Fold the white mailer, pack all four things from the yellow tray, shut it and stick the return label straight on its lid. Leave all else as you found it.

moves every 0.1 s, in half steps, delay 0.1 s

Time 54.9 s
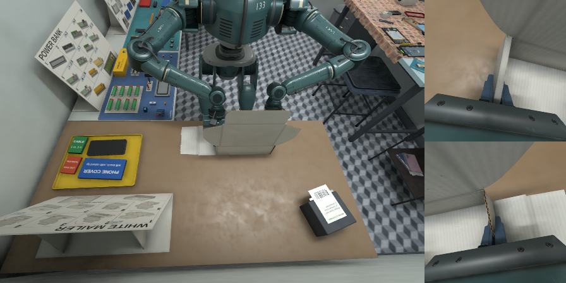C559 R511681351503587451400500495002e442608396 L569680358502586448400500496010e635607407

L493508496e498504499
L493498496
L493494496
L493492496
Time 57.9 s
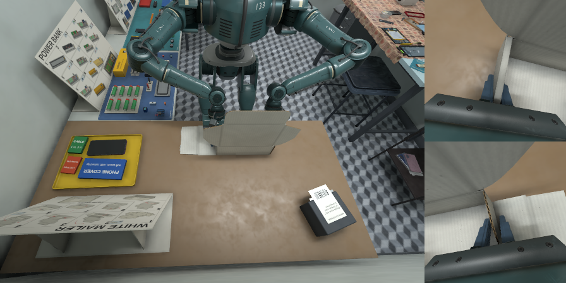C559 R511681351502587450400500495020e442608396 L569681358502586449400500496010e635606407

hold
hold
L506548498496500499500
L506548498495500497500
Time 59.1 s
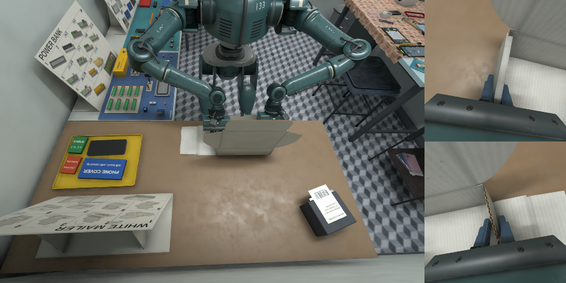C559 R511681351503587450400500495020e442608396 L569681358502587450400501496010e634606407

hold
R500498500 L507538496
R499486504 L507528496
R499452513506502500500 L507526496
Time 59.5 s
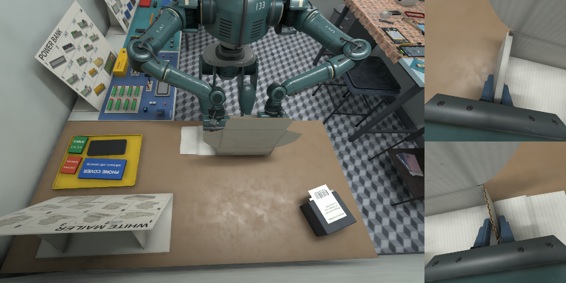C559 R511681351502587450400500495020e442608396 L569681358503587451400501496010e634606406

R496422522517500502500
R480410524530500502500
R458414520538500502500
R425448512538500502500
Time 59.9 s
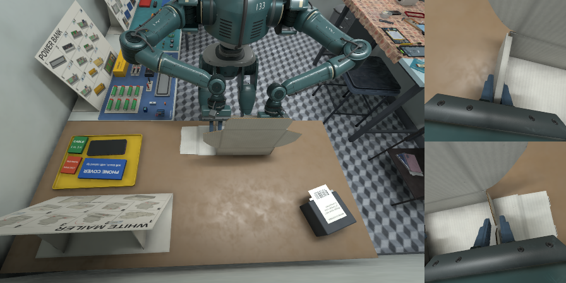C559 R509666356502592461400500496020e438599398 L569681358502587450400501496010e634606407

R395484504534500501500
R381506497532500502500
R383516497529500500500
R387532497525500501500e460510536
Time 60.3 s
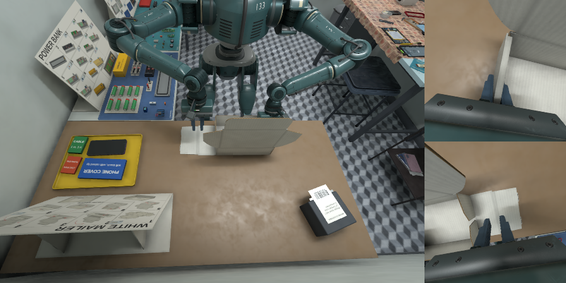C559 R488660358501599485400500495020e426595406 L569681358502587450400501496010e634606407

R399552496519500503500e471514529
R424582496513500503500e483526515
R454598498
R479568498
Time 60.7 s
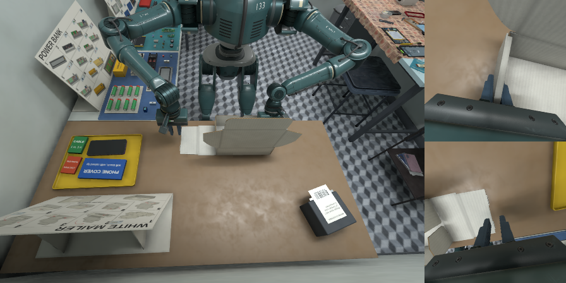C559 R467670357500600499400500495020e420599412 L569681358502587450400501497010e634606407

hold
R501502498
hold
hold
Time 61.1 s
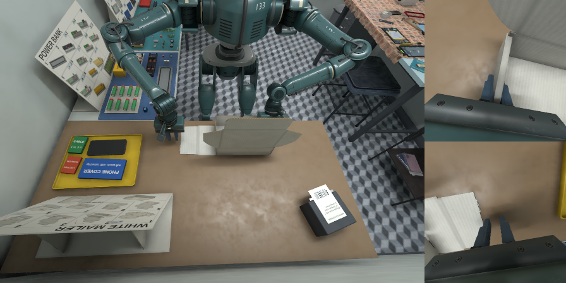C559 R465679357500600500400500495020e420603413 L569681358502587450400501497010e634606407

hold
hold
R501502496
R503504495
R503504495
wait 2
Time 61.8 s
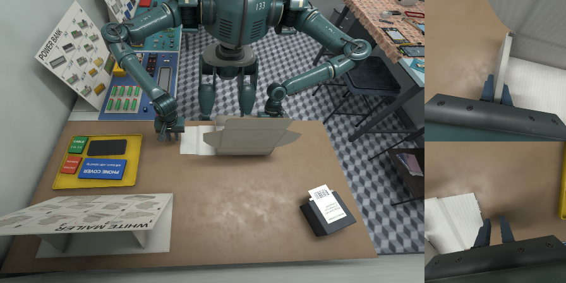C559 R465679357500600500400500495020e420603412 L569681358502587450400501497010e634606407

hold
R505512505500502500500
R509522512
R509524510502502499500
R509518502
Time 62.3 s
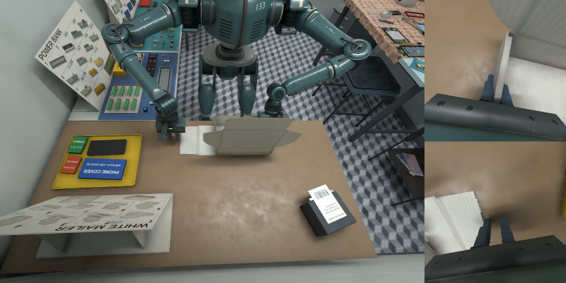C559 R466681358500600500400500496020e420603412 L569681358502587450400501497010e634606407

R514510498
R518504497500500500500
R514494498499500496500
R512484499499500490500
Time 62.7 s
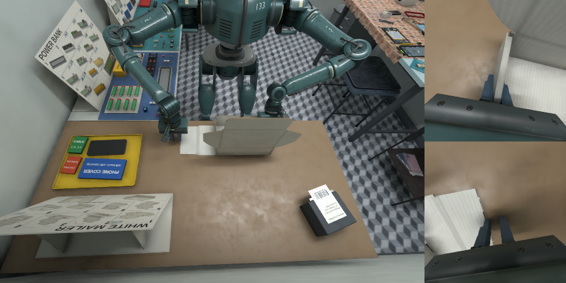C559 R467683359500600500400500497019e421604411 L569681358502587450400501496010e634606407

R514478498500500485500
R516478498501498481500
R518478497502498479500
R520476499502500479500
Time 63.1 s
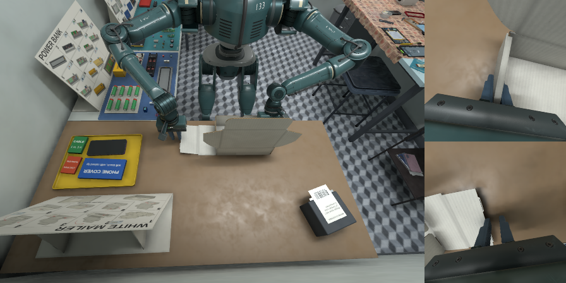C559 R468679359508600500400508497019e418604414 L569681358503587450400501496010e634606407

R529472498500500477500
R535474499501498473500
R544482501502498468500
R546490500502500468500
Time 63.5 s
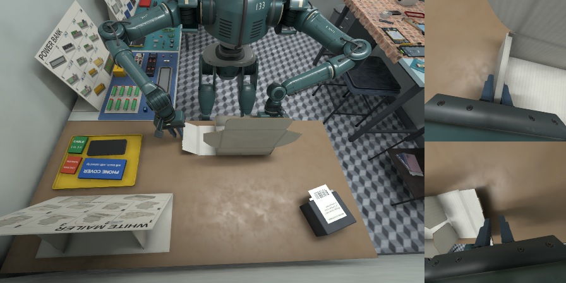C559 R471673359523597500403523497019e416604417 L569681358503586450400501496010e634606407

R531498500501500479500
R514500498
hold
hold
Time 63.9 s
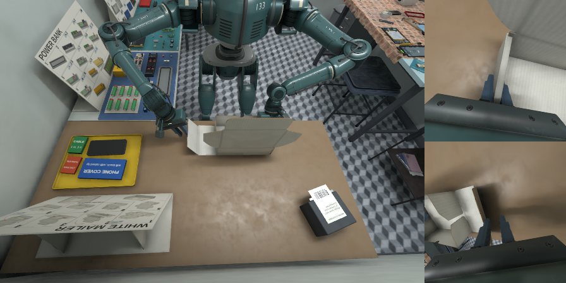C559 R477671359537593501407537497020e415605418 L569681358503586450400501496010e634606407

hold
R512504499498500492540
R522506498494502485500
R525498499492504486500
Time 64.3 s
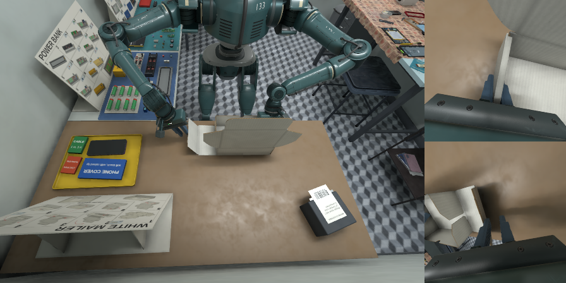C559 R478671359540592500408540497022e415606419 L569681358503586450400501496010e634606407

R527488499491506488500
R535480499488506487500e491496513
R541476499489508482500e491496513
R544480501490506478500e491500513
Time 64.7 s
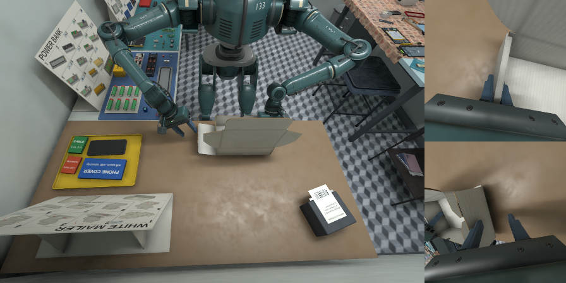C559 R484669359549587491413549497058e412606422 L569681358503586450400501496010e634606407

R548488500494506477500
R549496499495504472500
R549502499494504469500
R537510500497506472500
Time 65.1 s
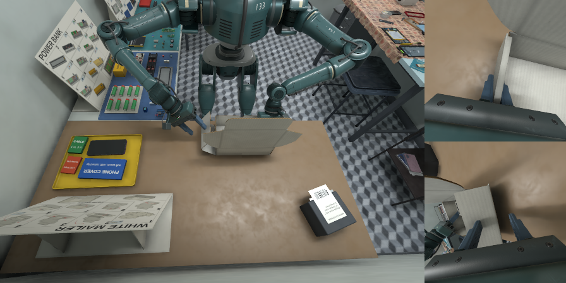C559 R494665360563576483423563497060e411608424 L569681358502586450400501496010e634606407

R531510500498504478500
R539502500
R552494500501498502500
R552492500501496527500
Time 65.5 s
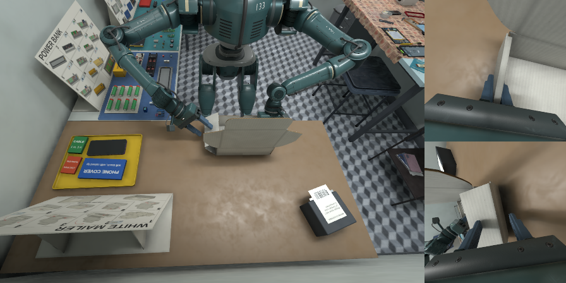C559 R501666360574564479434575498060e412612424 L569681358503586450400501496010e634606407

R542498501502496547500
R537502498502498560500
R532508497499500565500e583440415
R529512494496502568500
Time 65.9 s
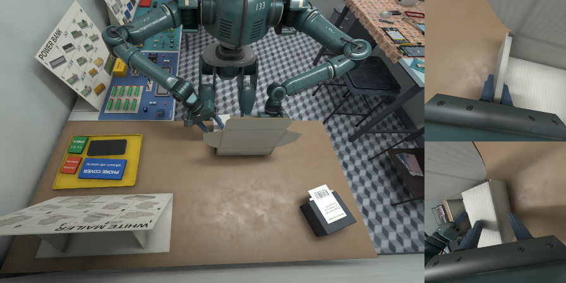C559 R511664360553583482415553497060e421604411 L569681358503586450400501496010e634606407

R525514491493502564500
R514522490484502554500
R501530487474502542500
R488538485471502522500
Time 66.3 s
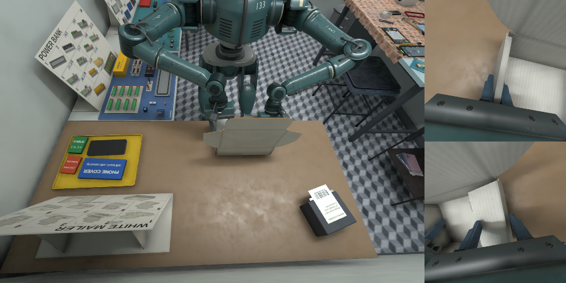C559 R516667360511596475401511496060e442594396 L569681358503586450400501496010e634606407

R481540484471502508500
R478540481471500500500
R481536482473500499500
R487524489484500500500
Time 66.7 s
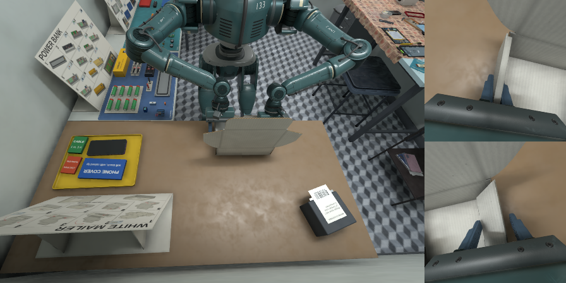C559 R513675357502589454400500497060e445597395 L569681358503586450400501496010e634606407

hold
R499502496498500501500
R499502496
hold
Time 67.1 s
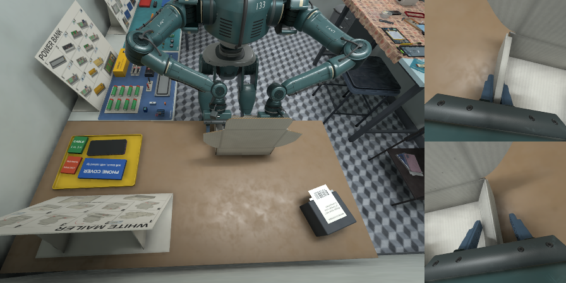C559 R512677356502585447400500497060e444600395 L569681358502586450400501496010e634606407

R499502496502500501460
R499502496502500501460
R499502496500500500460
R495502495498502501460 L508528498493498498500
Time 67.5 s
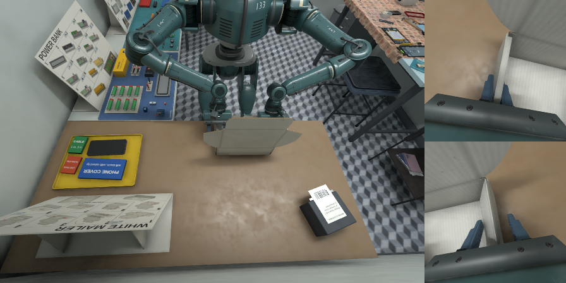C559 R512677356502585447400500496049e444600395 L569681358502586450400501497010e634606407

R492502494499502502460
L508528498
hold
hold
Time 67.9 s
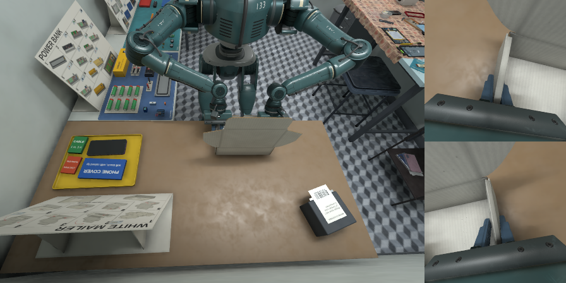C559 R512678356502585447400500496016e444600395 L569681358502586450400501497010e634606407

hold
hold
hold
hold
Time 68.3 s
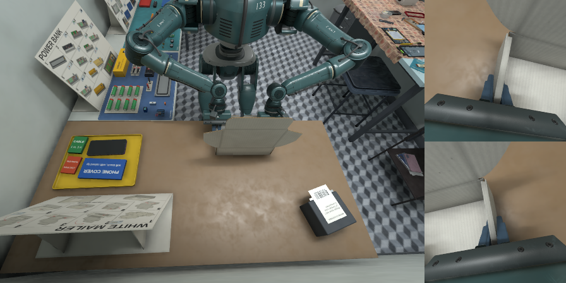C559 R511678355501585447400500497008e443600395 L569681358503586450400501496010e634606407

hold
hold
hold
R499510498501500502508
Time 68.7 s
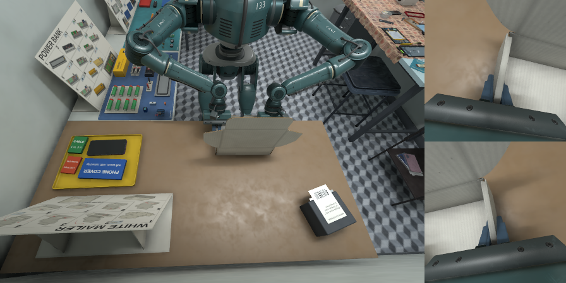C559 R511678355501585447400499497008e444600395 L569681358503586450400501496010e634606407

R496520499
R496528499501500504500
R496534499
R496542499501500504508e513514494
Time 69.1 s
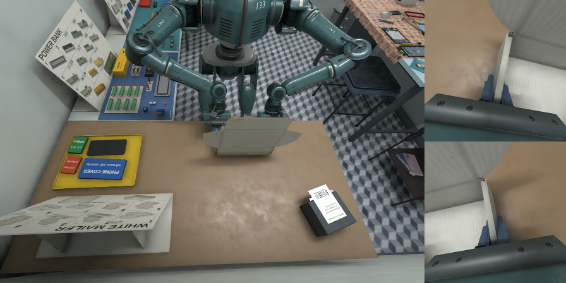C559 R511678355501584446400499496009e444600395 L569681358503586450400501496010e634606406

R496548499
R496548499501500504500
R496548499
hold
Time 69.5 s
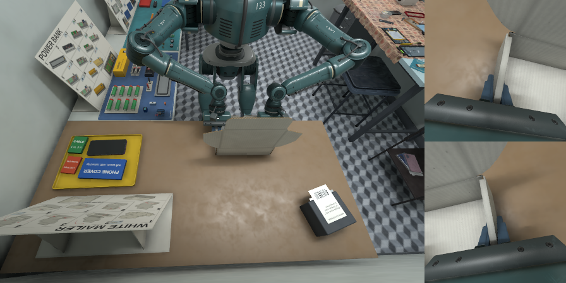C559 R511680355501585448400499497009e445600395 L569681358503586450400501496010e634606406

hold
hold
hold
R499524496494500502540 L506518498494500500528
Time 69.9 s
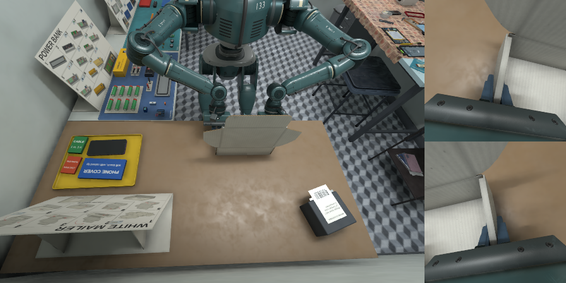C559 R511680356501586449400499497009e445600395 L569681358503586449400501496010e634606406

R503504495494500500540 L503508497494502502500
R503494495493500498540 L503500497
R503486497494500500540 L506490498
R499466504499500502540 L504476505498500501500
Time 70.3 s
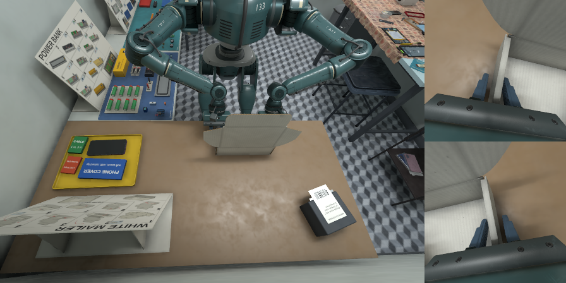C559 R512679356503586449400501496036e444600395 L569680358502586449400500497035e635606407

R496442516507502502540 L500456515504500501500
R488414524512504499500 L498434521508500500500
R475398530518510497500 L501420525511500501500
R435418528518526491500 L514418527514490505500
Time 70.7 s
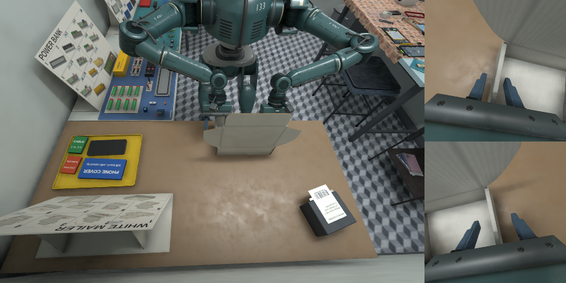C559 R510664359501589454400501498072e441592397 L569669361502588452400500496038e637601408

R396450522519542487500 L533426530514476507500
R372478516520550482500e402498581 L551442534515462508500
R367490513518552483500e408508587 L565458534516450512500
R369494513516554483500e420518588 L573470534516446512500
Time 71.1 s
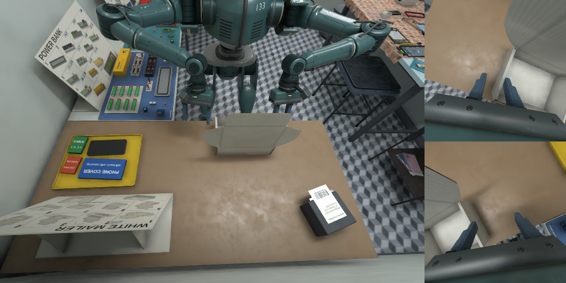C559 R487654364500594467405510529081e424587410 L578654368505592462403495476038e644593414

R369494513517556485500e431516589 L573476534514444513500
R369494513517556487500 L571478533513446511500
R369494513516556489500 L573478532513446511500e537494554
R368494511516556491500 L572478530511446511500e534494555
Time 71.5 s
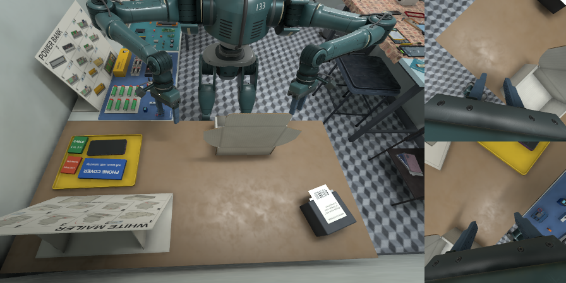C559 R459652366500598479426514566081e408590429 L593648376509596474422491438038e653591425

R366494511517558493500 L573478532513444511500
R368492511515558496500 L571478533514444513500
R369494513516558498500 L569476531512446513500
R369504513515556496500 L569476533513446511500
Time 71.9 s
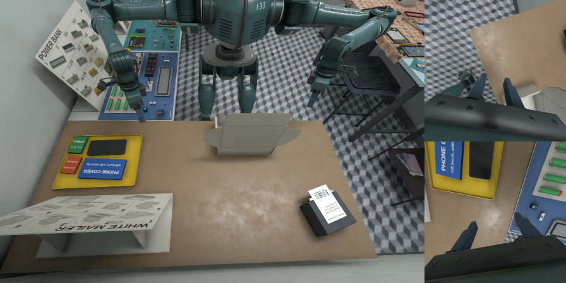C559 R430651369499600491462508592081e402594442 L609643383507599487455492411038e661591438

R378522508514548496500 L569476531513446511500
R400560504508530500500 L568476529513446511500
R424586502504514501500 L564478528511452509500
R457562501 L538488519508470506500
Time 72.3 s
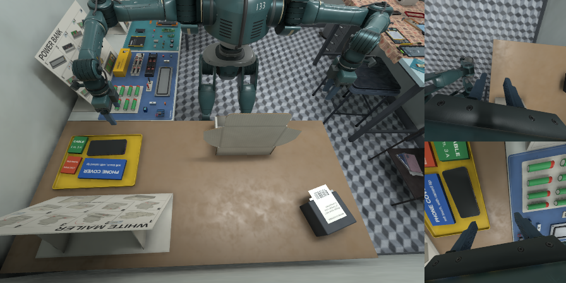C559 R406659371501600500491500600081e401597445 L624638390501600498494498400038e665593451

R485524498 L514496507
hold
hold
hold
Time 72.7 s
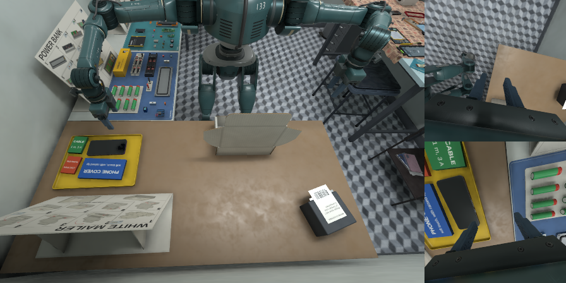C559 R402664371500600500492500600081e401598444 L627637391499600500503500400038e666594455

hold
R502500501
hold
hold
hold
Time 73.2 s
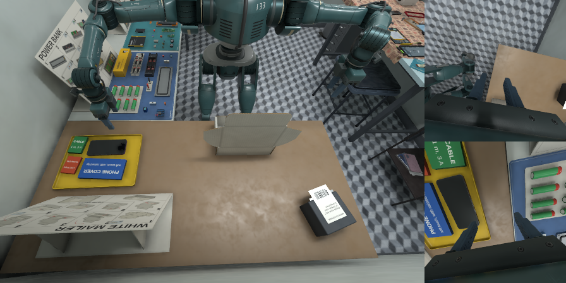C559 R403664371500600500492500600081e401598445 L627637391500600500503500400038e666594455

B504499500
B515495500
B530490500
R499504496 L498502494500500500500 B542486500
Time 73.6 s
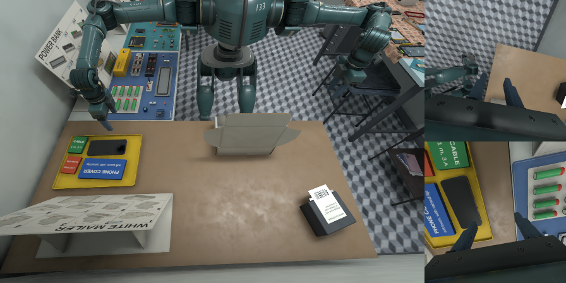C559 R402664367500600500492500600081e401598442 L626637388499600500503500400038e666594452

B547485500
B542487500
L501500502 B530491500
B514496500
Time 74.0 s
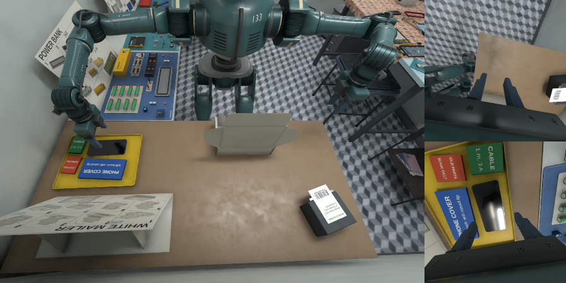C559 R396665347500600500492500600081e395598423 L621637368500600500503500400038e660594433

hold
hold
hold
hold
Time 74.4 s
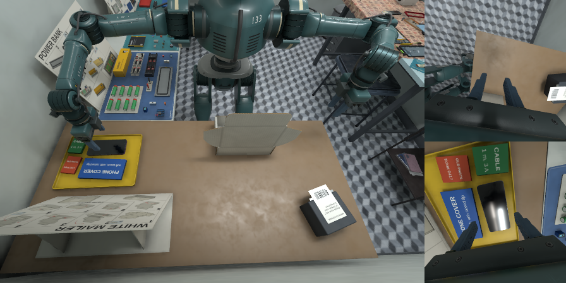C559 R396664346500600500492500600081e394598420 L620637367499600500503500400038e659594430

hold
hold
R503544503500502500500
R504584505
R502580506500502500500
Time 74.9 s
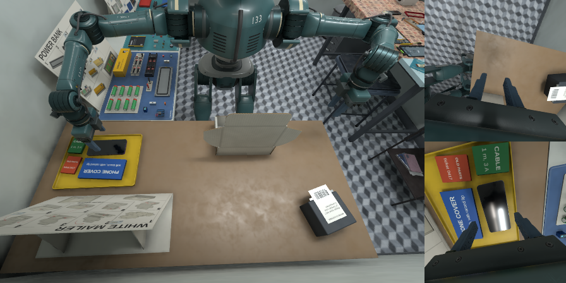C559 R396667346500600500492500600081e395598420 L620637366499600500503500400038e659594430

R501550502
R500530500
R500520500
R500510500
